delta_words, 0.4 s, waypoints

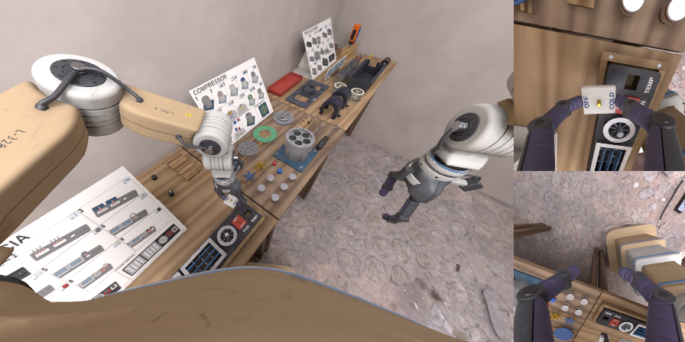R 322 396 183, 0 100 0, -28 0 -96, 50, tips 0 -34 146, 0 33 146. L -91 549 265, -1 100 0, 89 0 -45, 38, tips 0 27 146, 0 -28 146. Base. Camera 646, 0 81 58, 100 0 0

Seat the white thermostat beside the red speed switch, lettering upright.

R right 0 open 1t500500500i500500500 L right 58 down 16 near 22 cw 12 tipright 1 close 15t500483494i500525491 B500500500
